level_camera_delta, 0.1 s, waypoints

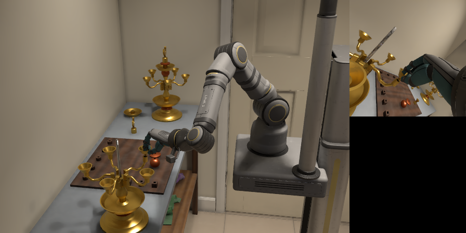R -97 623 1111, -45 82 34, -60 -57 56, 0, tips 12 33 104, 20 46 105, 4 44 105. Base. Camera 857, -1 42 91, 100 2 0

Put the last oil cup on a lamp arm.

R500511500t501515494i498492497m500491495 B500500500
